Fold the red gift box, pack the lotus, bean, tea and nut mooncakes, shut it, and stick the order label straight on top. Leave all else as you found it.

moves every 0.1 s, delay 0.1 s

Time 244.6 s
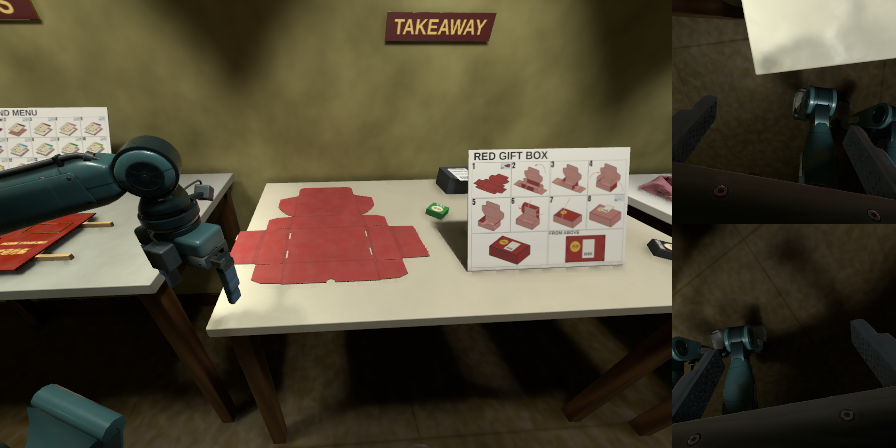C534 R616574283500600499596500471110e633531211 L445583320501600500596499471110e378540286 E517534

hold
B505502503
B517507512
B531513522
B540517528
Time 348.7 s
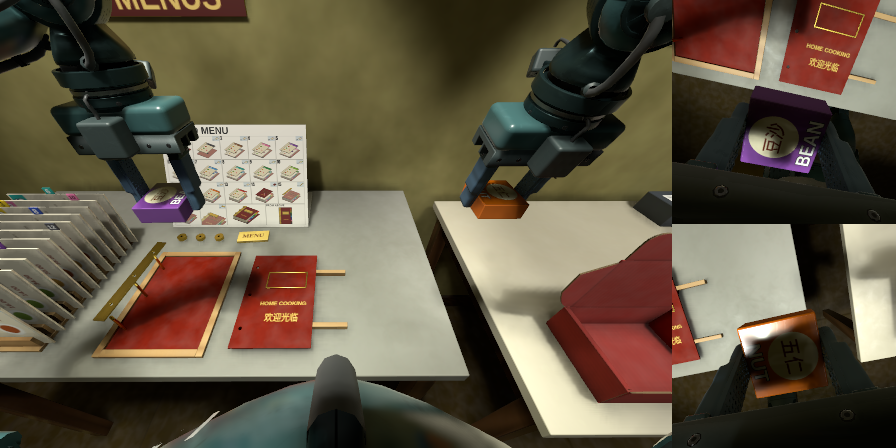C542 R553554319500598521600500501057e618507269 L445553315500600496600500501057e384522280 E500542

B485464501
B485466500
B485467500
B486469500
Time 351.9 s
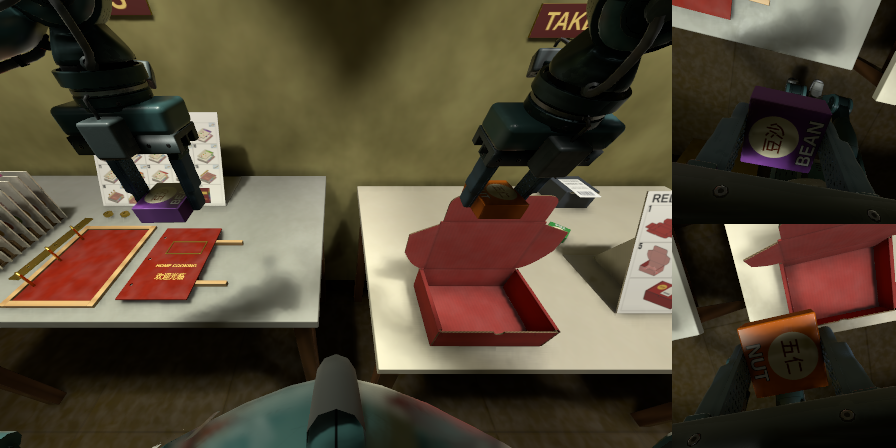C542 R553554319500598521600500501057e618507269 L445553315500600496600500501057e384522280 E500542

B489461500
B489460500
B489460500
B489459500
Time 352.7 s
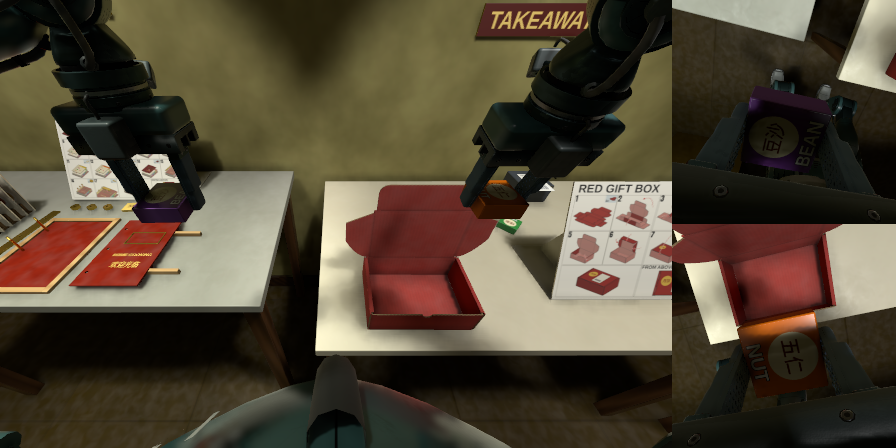C542 R553554319500598521600500501057e618507269 L445553315500600496600500501057e384522280 E500542

B489462500
B490462500
B490463500
B490464500
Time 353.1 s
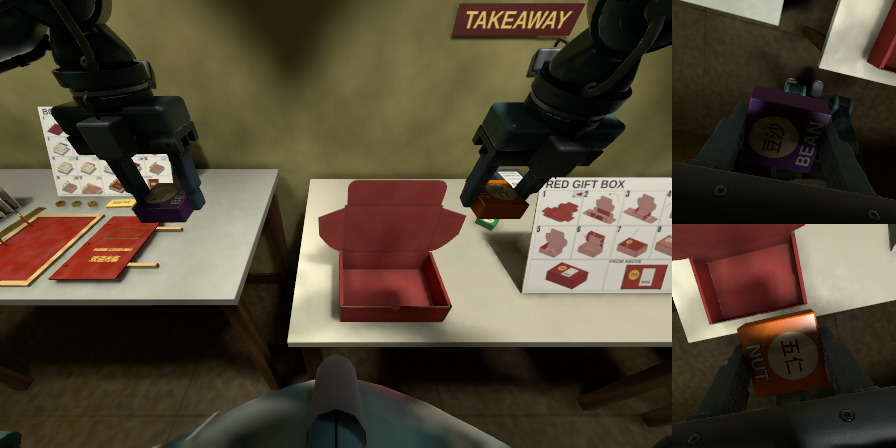C542 R553554319500598521600500501057e618507269 L445553315500600496600500501057e383522280 E500542

B490466500
B491468500
B492470500
B493472500
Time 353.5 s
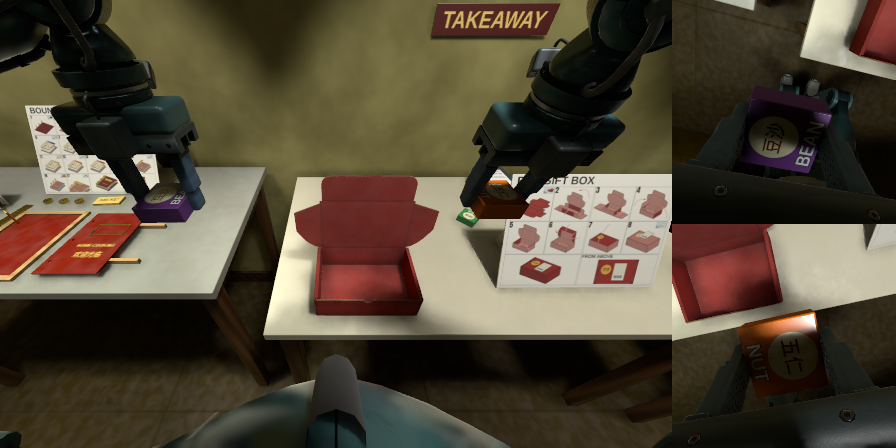C542 R553554319500598521600500501057e618507269 L445553315500600496600500501057e384522280 E500542

B493475500
B493477500
B494480500
B495482500
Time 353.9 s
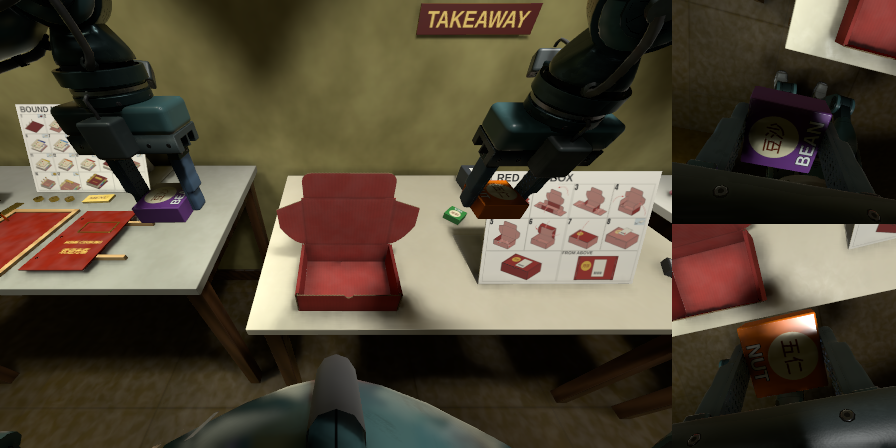C542 R553554319500598521600500501057e618507269 L445553315500600496600500501057e383522280 E500542

B496485500
B497487500
B497490500
B498494500
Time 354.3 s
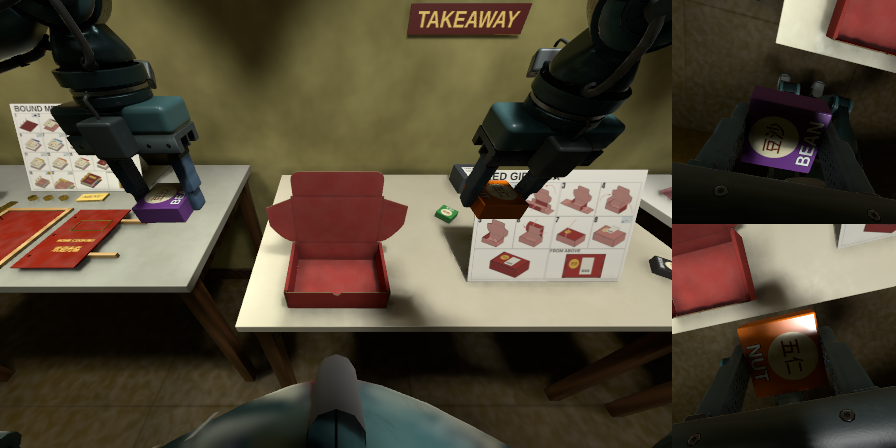C542 R553554319500598521600500501057e618507269 L445553315500600496600500501057e383522280 E500542

B499497500
hold
hold
hold
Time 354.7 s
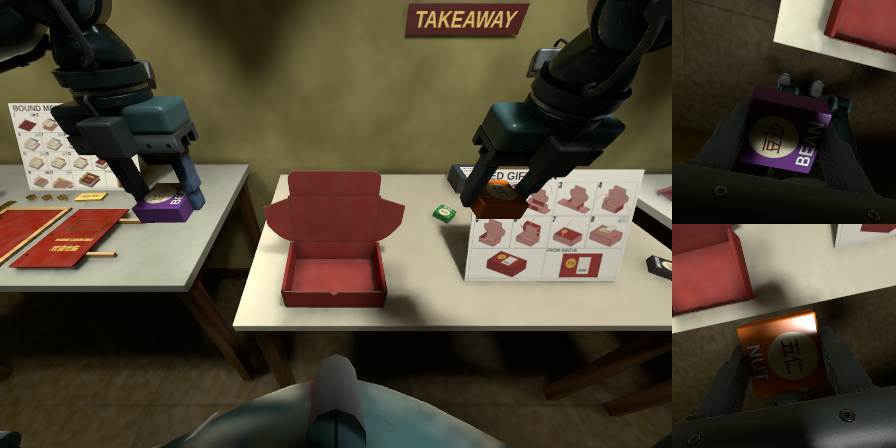C542 R553554319500598521600500501057e618507269 L445553315500600496600500501057e384522280 E500542

hold
R500502500 L500502500
R500508500e500508500 L500508500e500508500
R500516500e500517500 L500516500e500517500
R500521500e500522500 L500521500e500522500
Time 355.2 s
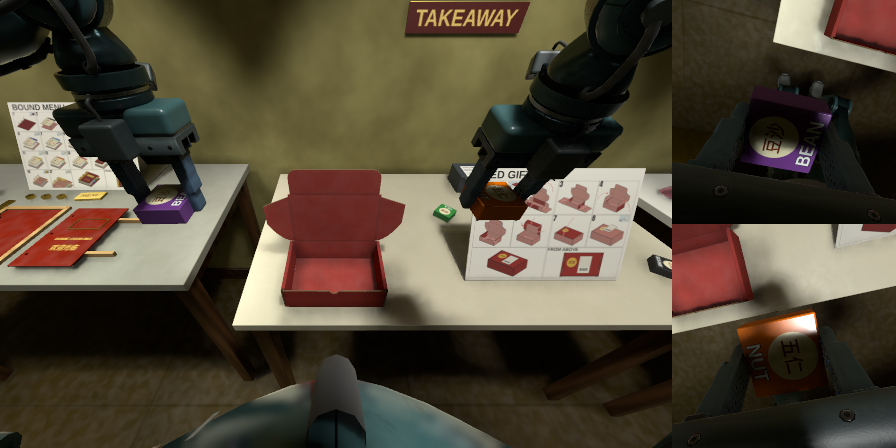C542 R553555319500598521600500501057e618507269 L445554315500600496600500501057e383522280 E500542

R500520500e500521500 L500520500e500520500
R500515500e500516499 L500515500e500516500
R500506500 L500506500
hold
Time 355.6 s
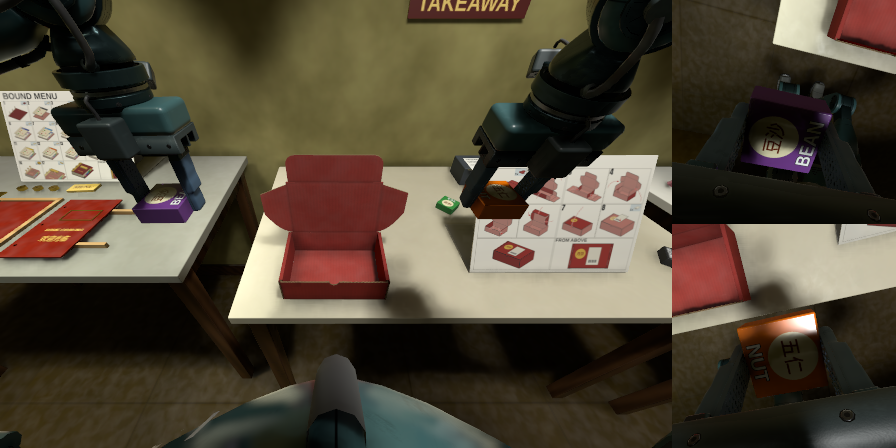C542 R553554319500598521600500501057e618507269 L445553315500600496600500501057e384521280 E500542

hold
hold
hold
R497519509 L512514510502500500500
R494537519 L524528520503500500500
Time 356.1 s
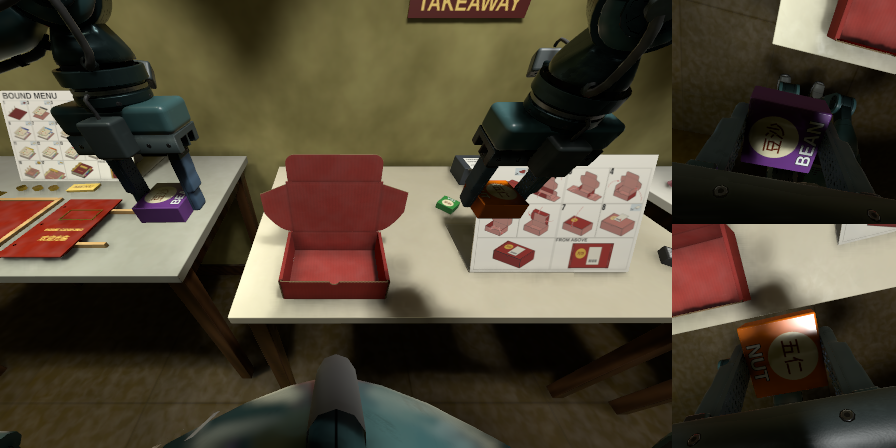C542 R553555319500598521600500501057e617508270 L445554316500600497600500501057e385522282 E500542

R493546524 L529535526504500500500
R492545524500501500500 L529535526504500500500
R491544522e488509522 L529534524505500500500
R492544522e486509522 L529534525505500500500
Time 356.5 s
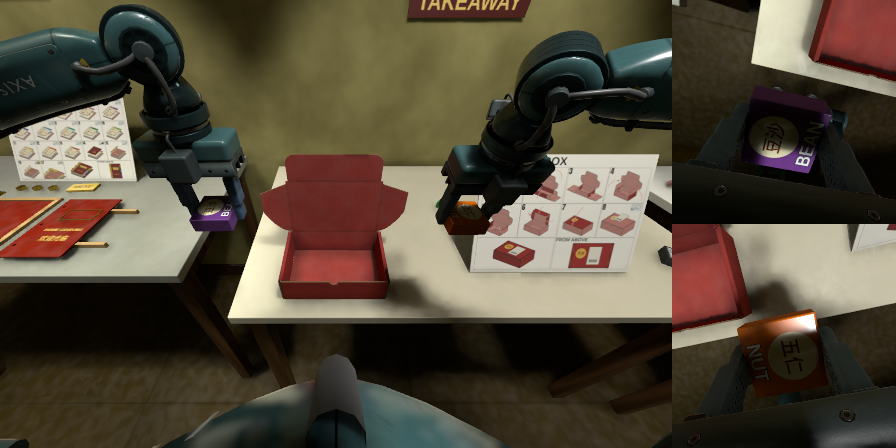C542 R550574329500598520600500500057e613512280 L457568326500600502600500501057e393526292 E500542

R492544523 L529534525504500500500
R492543522 L529535525504500500500
R494534518 L529534525505501500500
R496524513 L529534525505501500500
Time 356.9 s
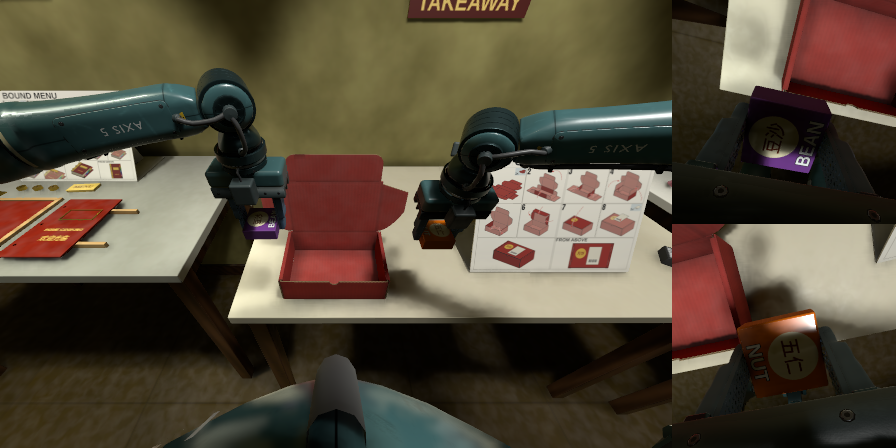C542 R546592337500598520600500500057e607518289 L469583336500600508600500500057e404532300 E500542

R498512507 L529533524505500500500e528513516
R499504502 L529534524505500500500e531511515
L528534525505500500500e530515513
L526531523504500500500e529518511
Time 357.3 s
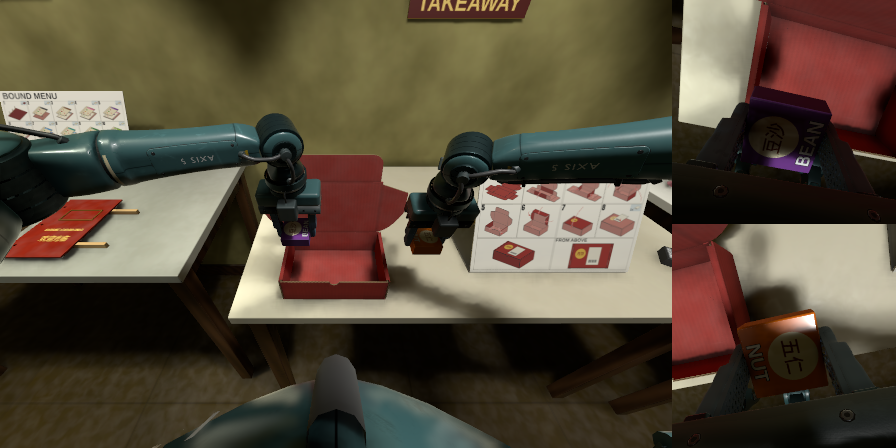C542 R545597340500598521600500500057e606520290 L482597347499599514600501500057e416538307 E500542

L517519515e519510506
hold
L500499501501500499500
hold
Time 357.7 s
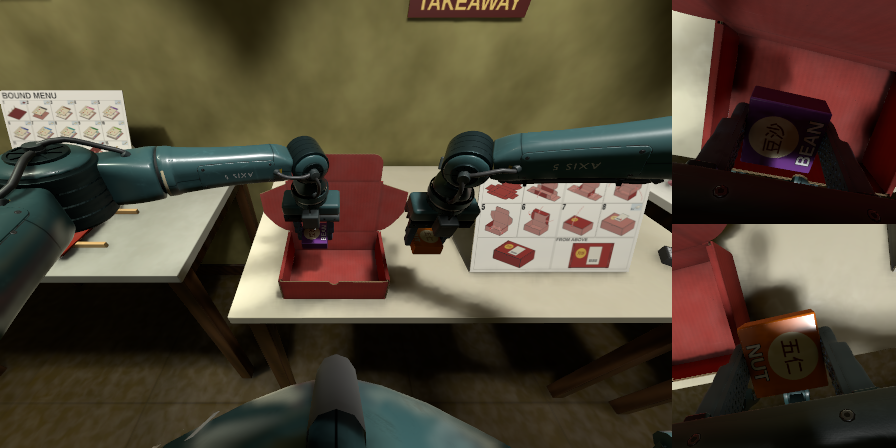C542 R545597340500598521600500500057e606520290 L487604352500599517600500500057e421541308 E500542

L500500500
L501503502
L500518510
L499534518
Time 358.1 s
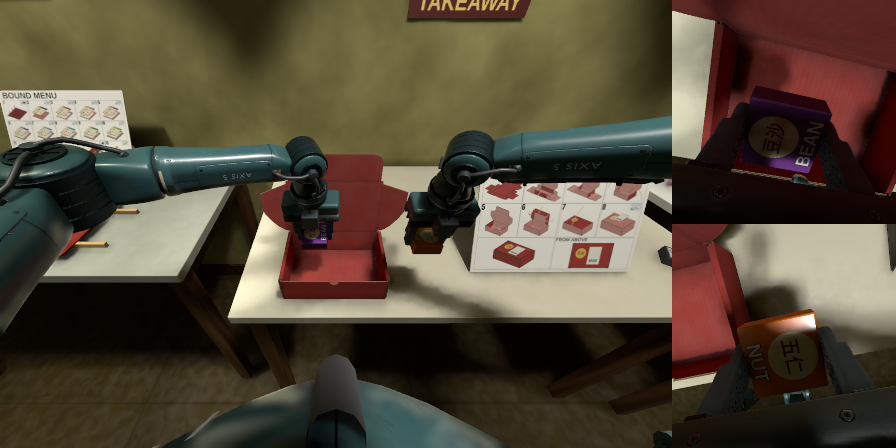C542 R545597340500598521600500500057e606520290 L488605353501598517600500500057e422542309 E500542

L498542517
L499542512
L500537507
L500531504
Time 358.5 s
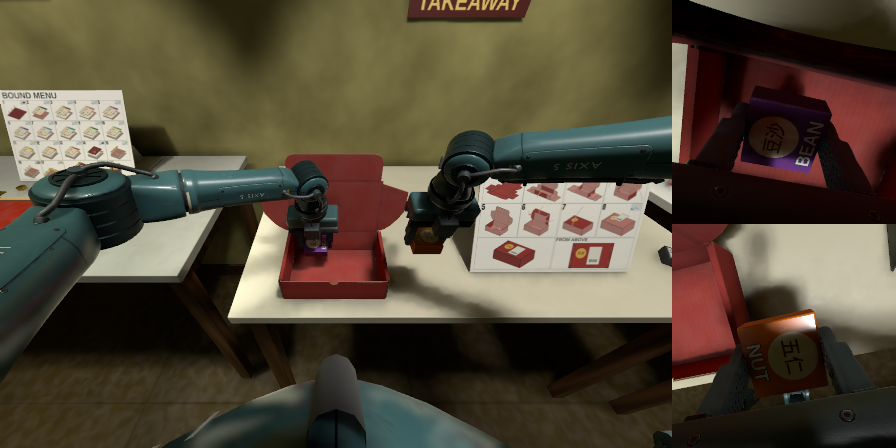C542 R545597340500598521600500500057e606520290 L487622359500599517600500500057e427551309 E500542

L500526502
L500521500
L500512499
L500504500501500501513
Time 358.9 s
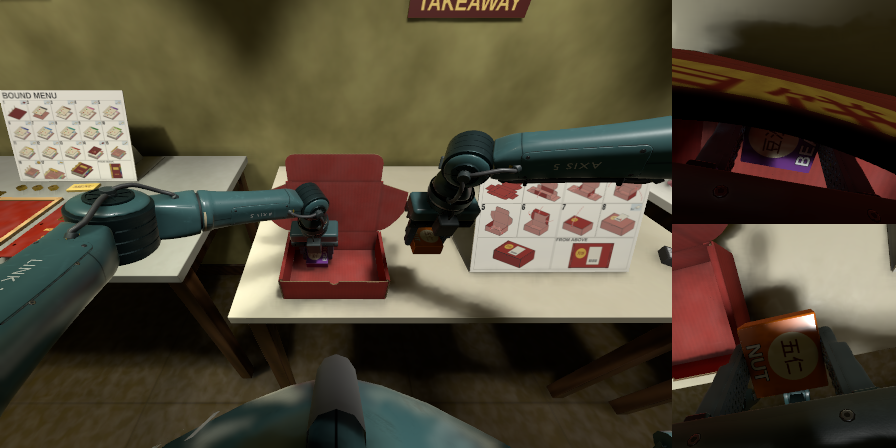C542 R545597340500598521600500500057e606520290 L487632360501599517600499500058e429556309 E500542

hold
L500501500500499500500
hold
L499497499
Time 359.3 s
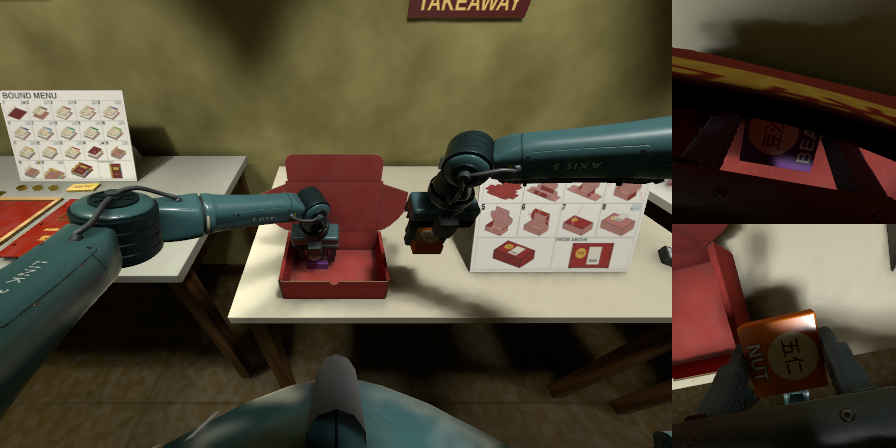C542 R545597340500598521600500500057e606520290 L487633360500598517600500500070e429556309 E500542

L499481498
R498501501 L499464497
R485505508 L495457494
R470511516 L489460490500500500503
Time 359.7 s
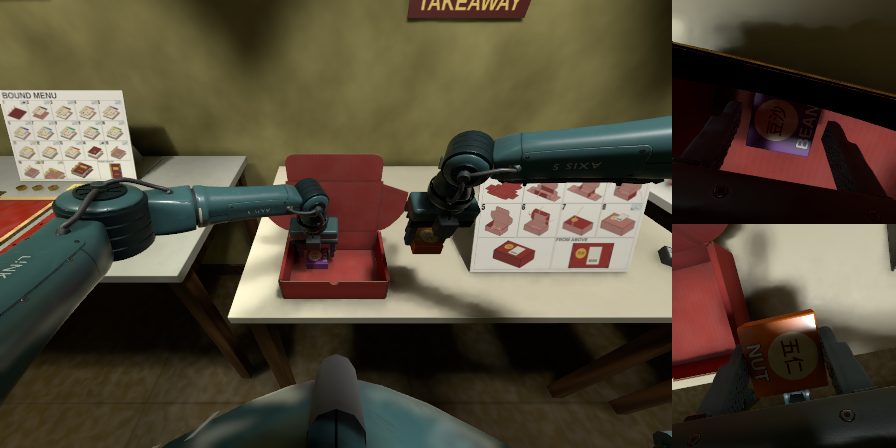C542 R545597341500598521600500500057e604520292 L487623359500598518600500500070e425550309 E500542

R458515521e460504529 L481465487
R454517523501500500500 L474469485499500500503
R453517524 L467472482
R454519524 L461476479
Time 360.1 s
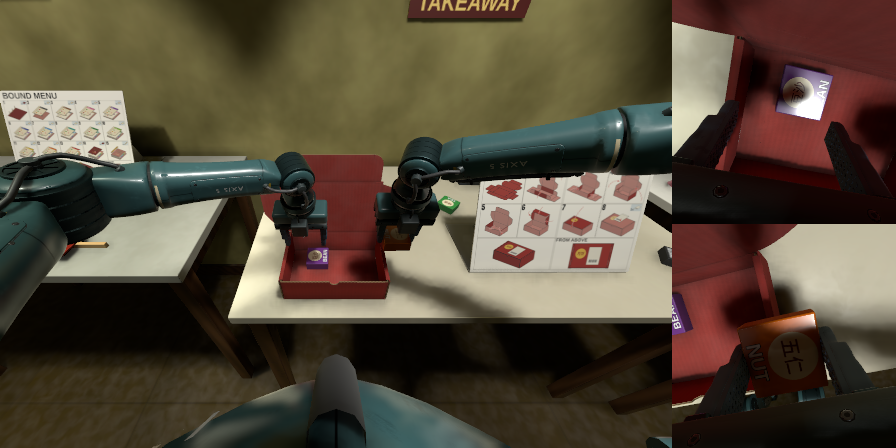C542 R527604349500598521600500500057e586524304 L478608353500598518600500500076e412542305 E500542

R460521522 L457479477
R467526519 L455479476500500500505
R479532515501500500500 L458481477
R490538512 L463484480
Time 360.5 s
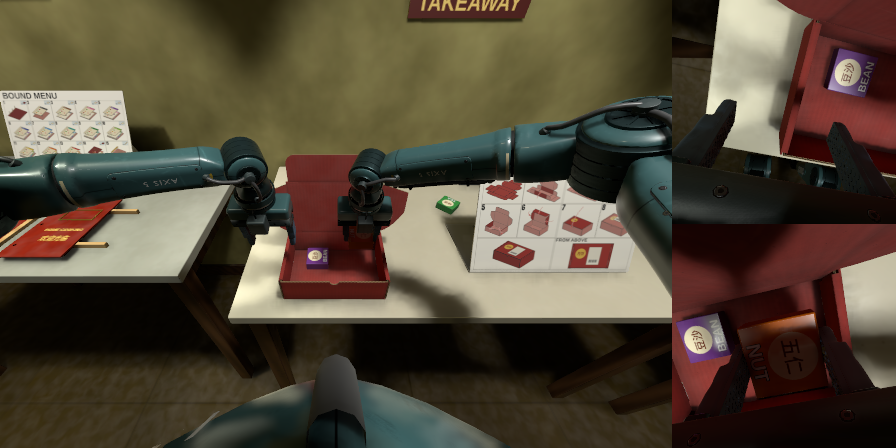C542 R511614358500598521600500500057e570533310 L460599343500598518600500500081e393538294 E500542

R498538509 L477490488
R501535506
R501530503
R501524501
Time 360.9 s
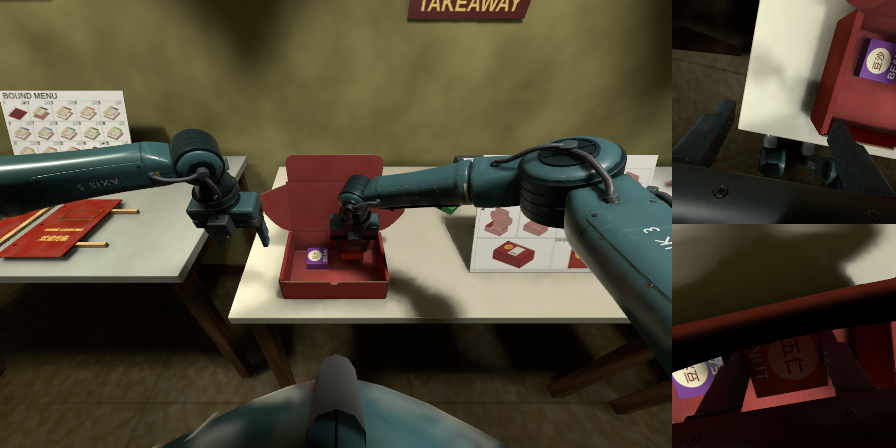C542 R510629361500598521600500500057e565543311 L452596339500598518600500500081e388537289 E500542

R500513500
R500504500500500500513
hold
hold
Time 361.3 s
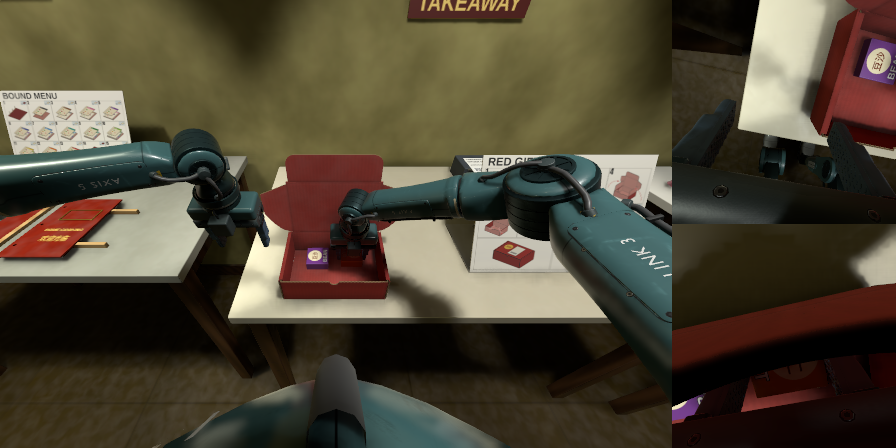C542 R510634361500598522600500500061e565546311 L452596339500598518600500500081e389537289 E500542

hold
R500497499
R500483498
R500468497e507476500 Le500501500
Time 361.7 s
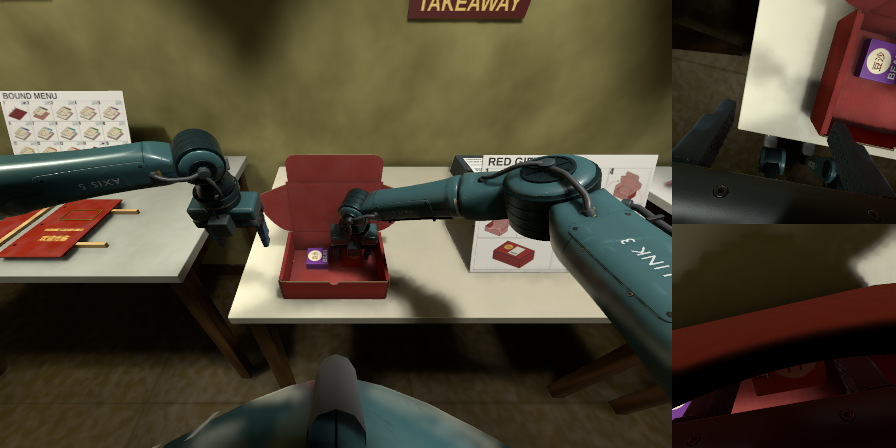C542 R510633361500598521600500500070e565544311 L452596339500598518600500500081e389537289 E500542

R501461495
R503462492500500500503
R507463488
R511463485500500500509
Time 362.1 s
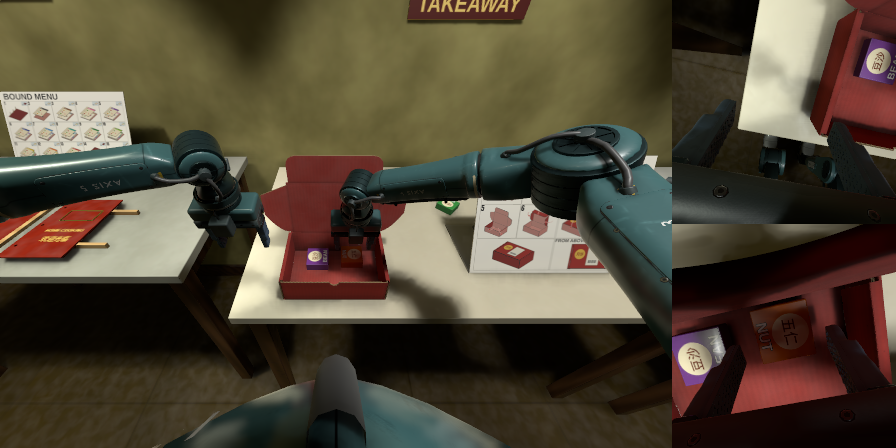C542 R511618358500598522600500500073e571533310 L452596339500598518600500500081e389538289 E500542

R515465480
R516469479
R511481485
hold
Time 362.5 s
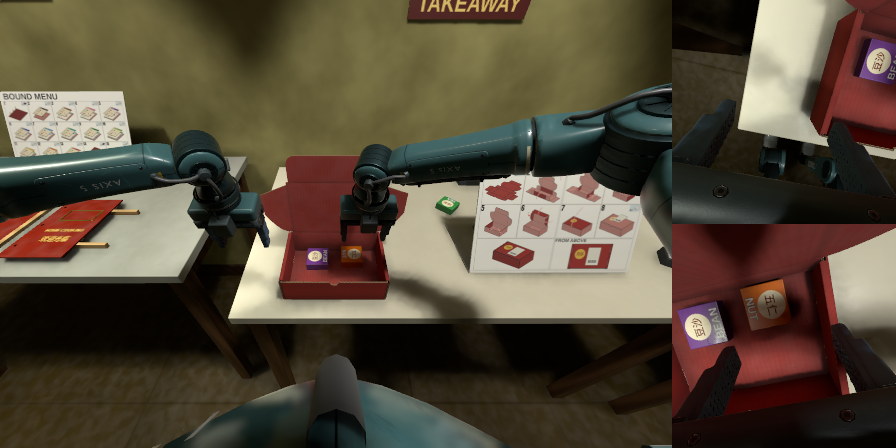C542 R517604351500597522600500500080e580524306 L452596339500598518600500500081e388538289 E500542

hold
hold
hold
hold
R512483490 L497479490e493488492
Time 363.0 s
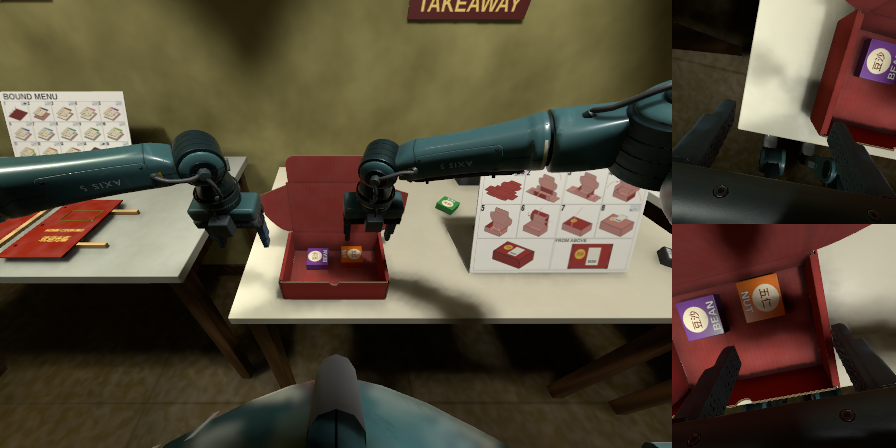C542 R517604350500598522600500500080e580524306 L452596339500598518600500500081e389538289 E500542

R524467479e529477481 L495458480e488480487
R530458473e535473475 L495448475501501500500e487479484
R530459473e535477473 L495449475501501500500
R529461474e535482471 L494451476501500500500
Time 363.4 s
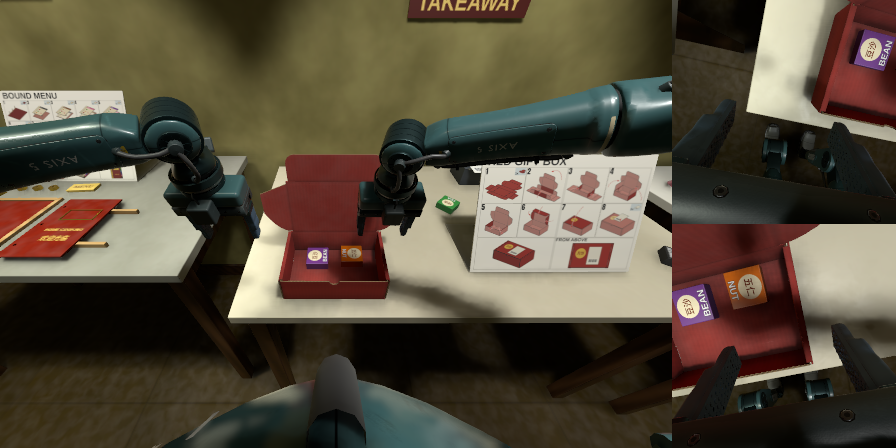C542 R527590342500598522600500500080e594514297 L450579331500598519600500500081e384529283 E500542

R530460474e533484469 L494449475501500500500
R529459473499501500500 L494449475
R529459473 L495453477
R529460474 L496466484500500500500
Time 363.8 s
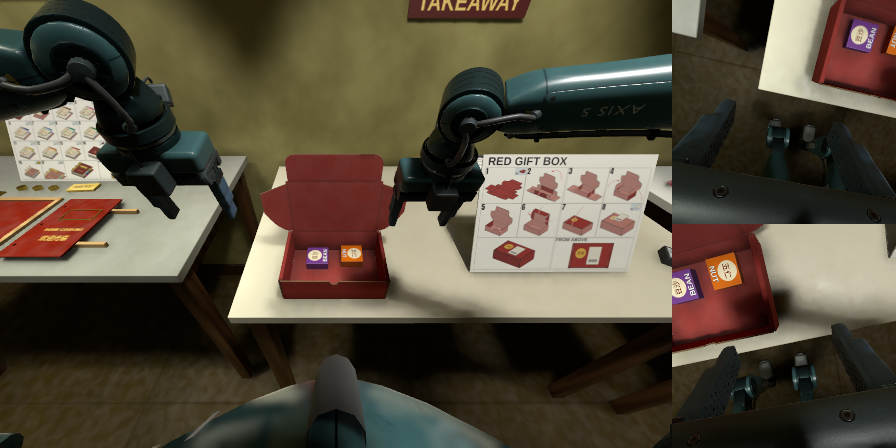C542 R539573331500598522600500499080e608508283 L447558320500598520600500500081e381521277 E500542

R530461474 L498481491
R530460474 L499492496
R528462475499500500500e520498468
R518475484
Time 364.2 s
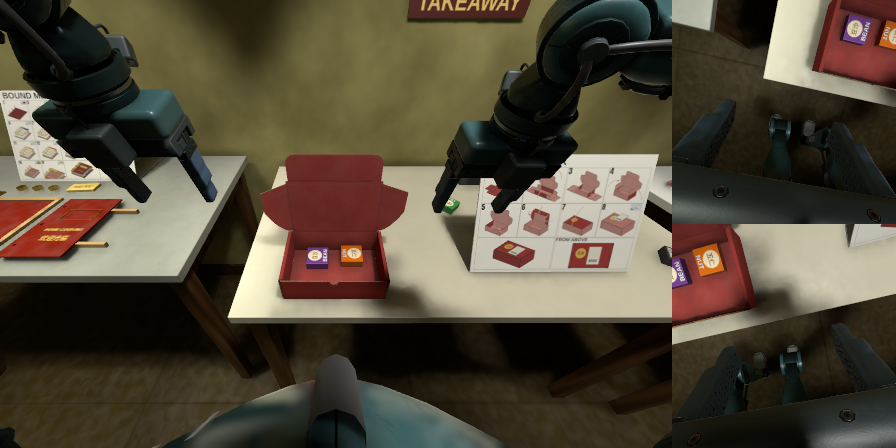C542 R552556320500598522600500499080e618508269 L446550317500598521600500500081e381520276 E500542

hold
hold
hold
hold
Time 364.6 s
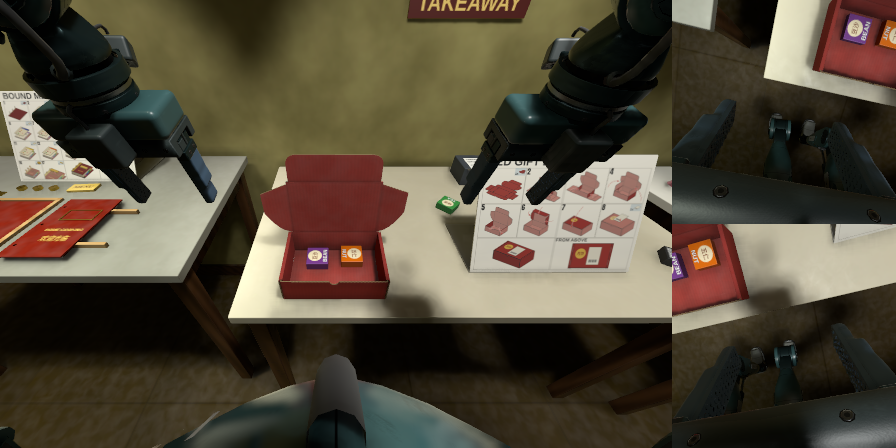C542 R555552317500598521600500499080e619508267 L446551317500598520600500500081e381520276 E500542

B501499500
B501497500
B502494500
B504491500
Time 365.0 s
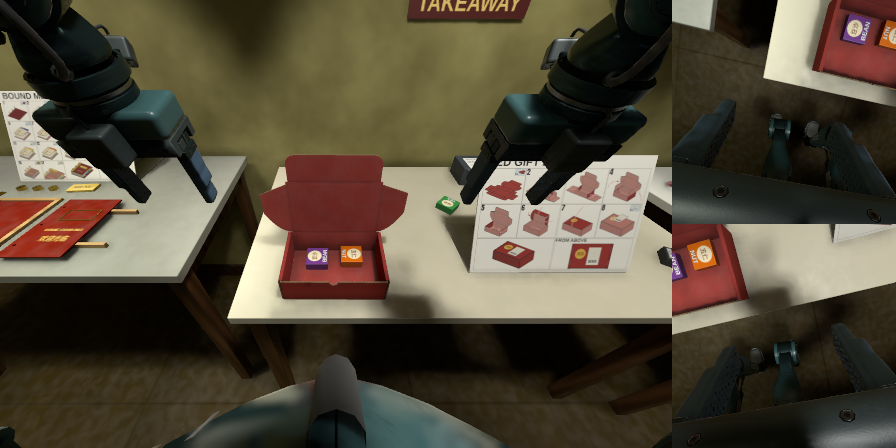C542 R555552317500598521600500499080e620508268 L446551317500598520600500500081e382520276 E500542

B505489500
B506487500
B507485500
B508482499
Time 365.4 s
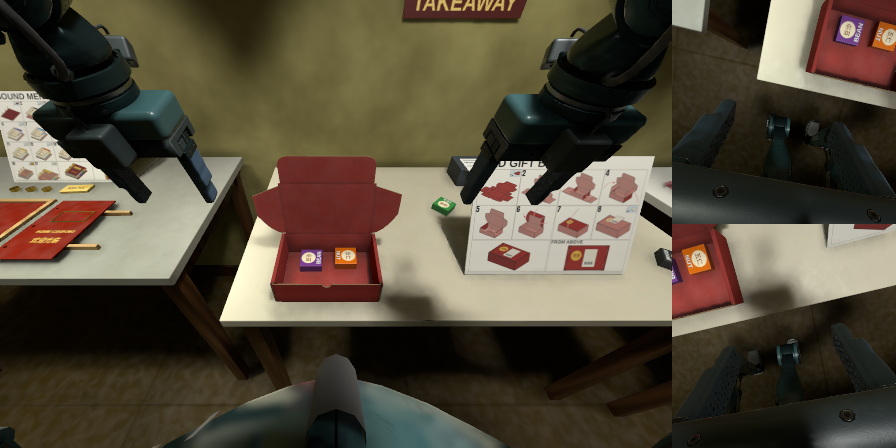C542 R555552317500598521600500499080e620508268 L446551317500598520600500500081e382520277 E500542

B508480499
B509478500
B511476500
B512473500
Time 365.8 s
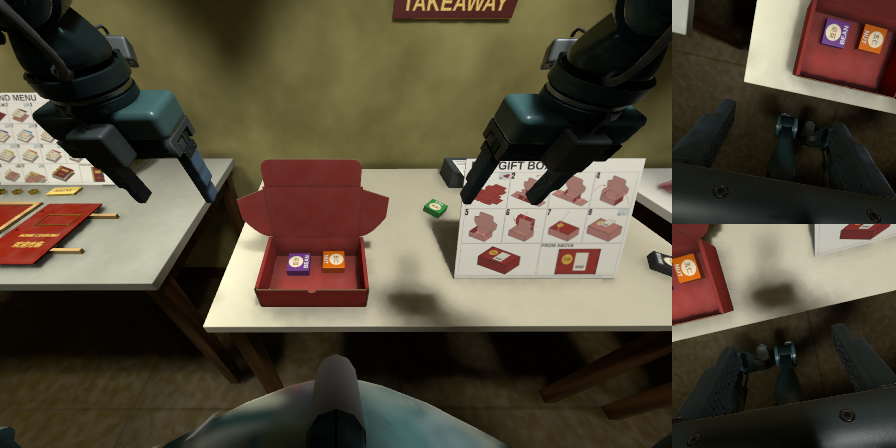C542 R555552317500598521600500499080e620508268 L446551317500598521600500500081e383520277 E500542

B512471499
B513470499
B514469499
B514468500
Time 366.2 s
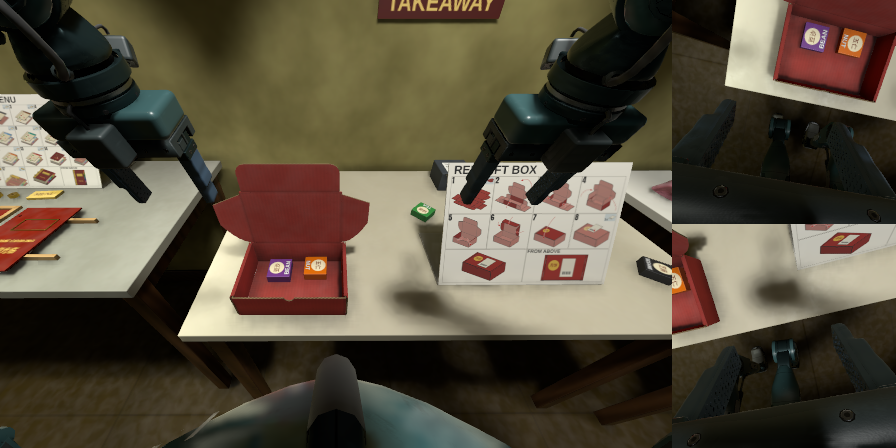C542 R555552317500598521600500499080e621508269 L446551317500598521600500500081e383520277 E500542

B515466500
B516464500
B516462499
B516462499
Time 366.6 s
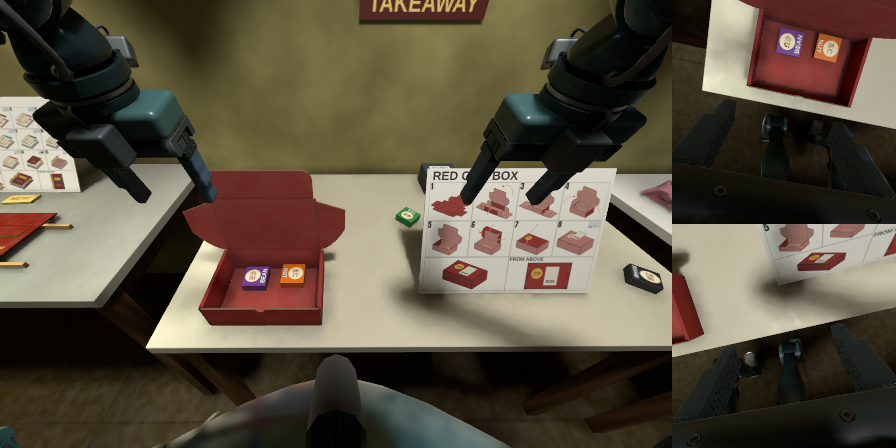C542 R555552317500598521600500499080e621508268 L446551317500598521600500500081e383520277 E500542

B517461499
B517461500
B517460500
B518459500
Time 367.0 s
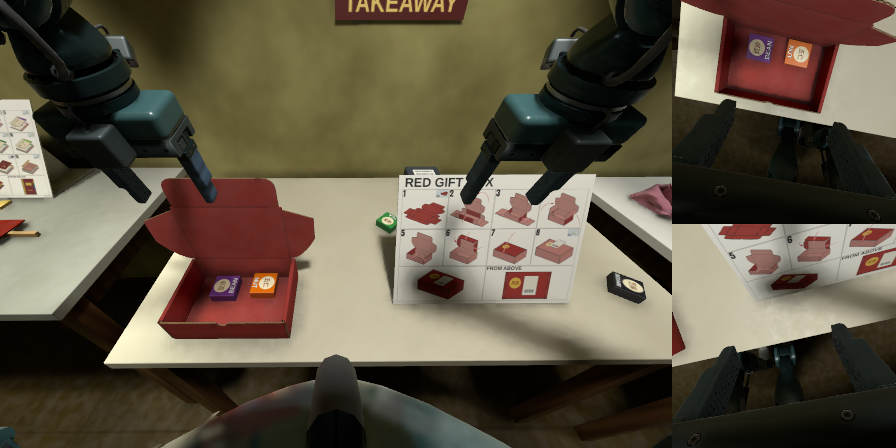C542 R555552317500598521600500499080e621508268 L446551317500598520600500500081e383520277 E500542

B518459499
B518458499
B518459499
B518459499
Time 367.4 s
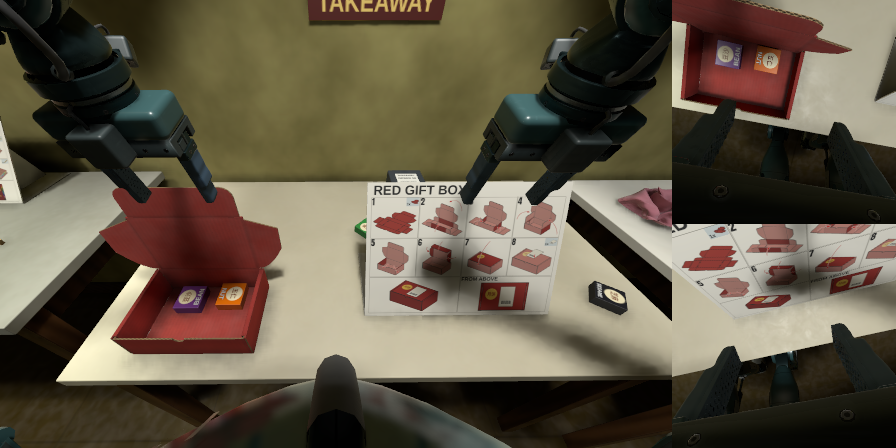C542 R555552317500598521600500499080e621508268 L446551317500598520600500500081e383520277 E500542

B518459499
B518459500
B517460500
B517461500
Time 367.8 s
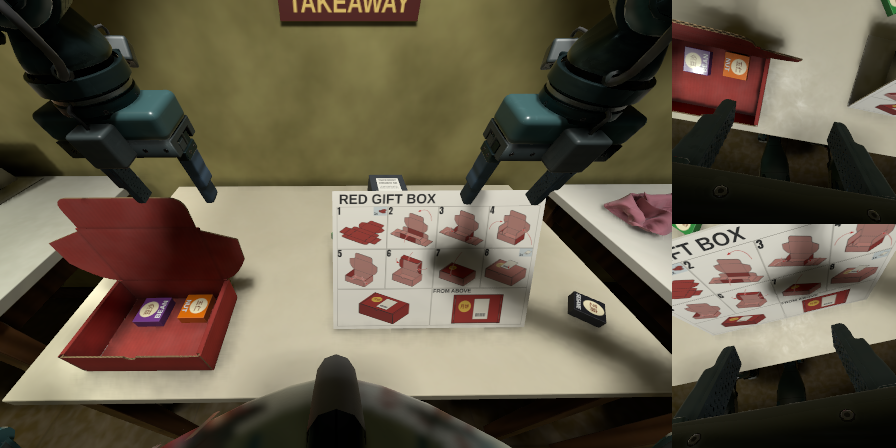C542 R555552317500598521600500499080e621508268 L446551317500598520600500500081e383520277 E500542

B517461499
B516463499
B515464499
B515465500
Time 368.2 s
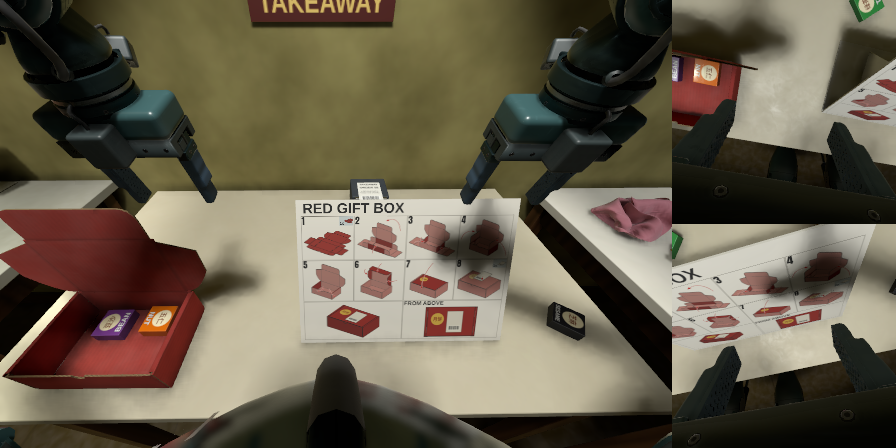C542 R555552317500598521600500499080e621508268 L446551317500598520600500500081e383520277 E500542

B515466500
B514468499
B513470499
B513471500
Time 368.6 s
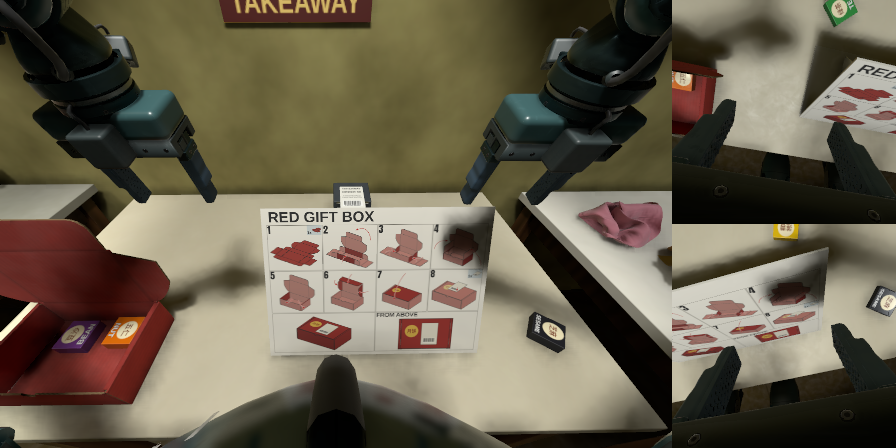C542 R555552317500598521600500499080e621508268 L446551317500598520600500500081e383520277 E500542

B512473500
B511475500
B510477499
B509480499
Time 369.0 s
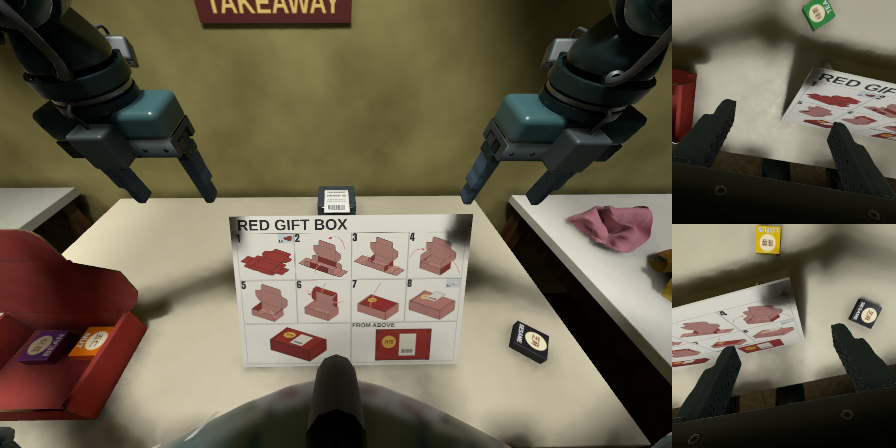C542 R555552317500598521600500499080e620508268 L446551317500598520600500500081e382520277 E500542

B508482500
B507484500
B506485500
B505488500
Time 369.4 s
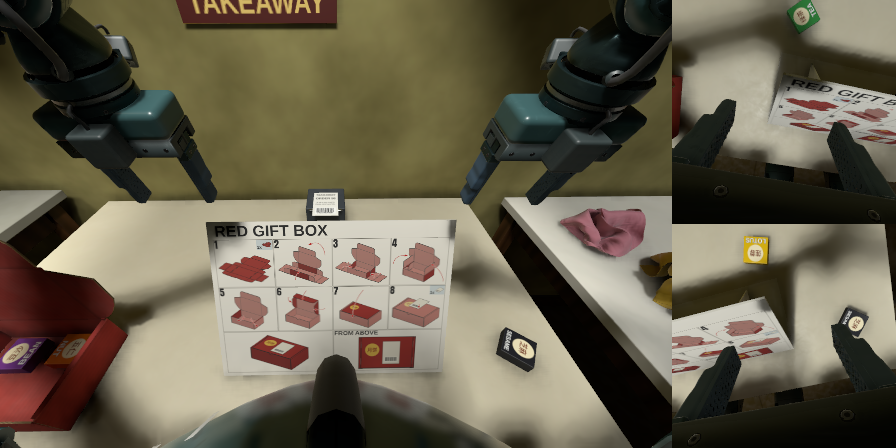C542 R555552317500598521600500499080e620508268 L446551317500598520600500500081e382520276 E500542

B504491500
B503494500
B502495500
hold
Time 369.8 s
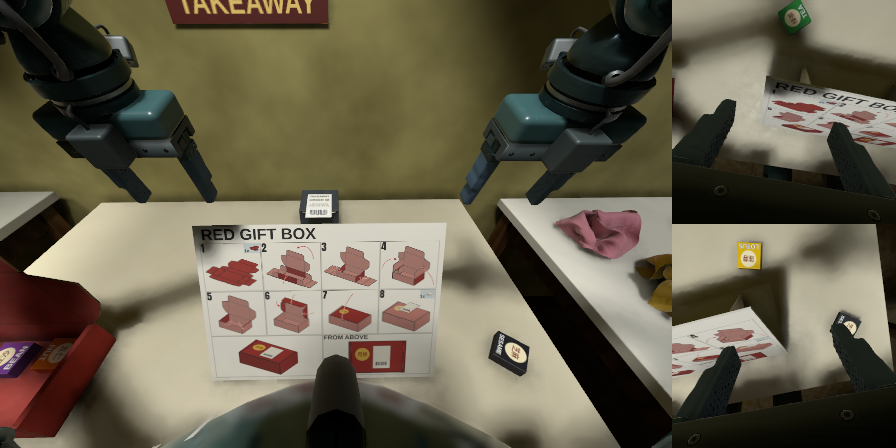C542 R555552317500598521600500499080e619508268 L446551317500598520600500500081e381520276 E500542

hold
hold
R492501516496503501500 L500501513497493499500
R487502533493506501500 L501502526494486498500
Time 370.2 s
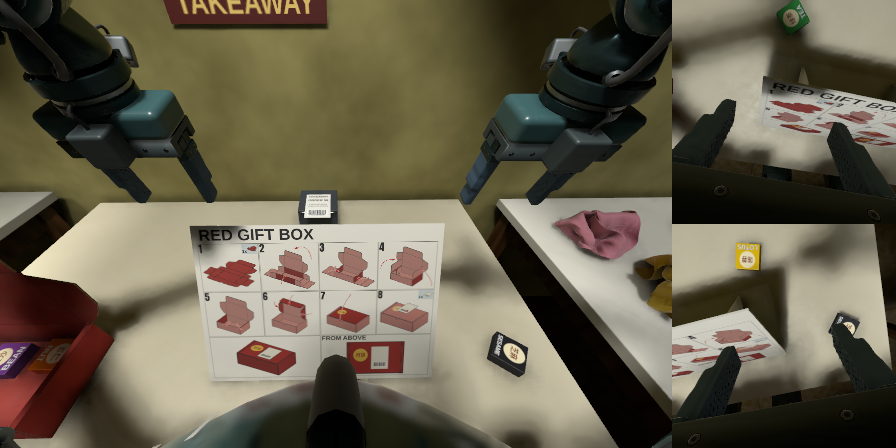C542 R555552318500598520600500499080e618507270 L446551317500598520600500501081e382520278 E500542

R483504543491508501500 L501504533493483497500
R483503541491508501500 L500503532493483497500
R483502538492508502500e466494531 L500502530494483497500
R484503538493508502500 L501502531494483497500
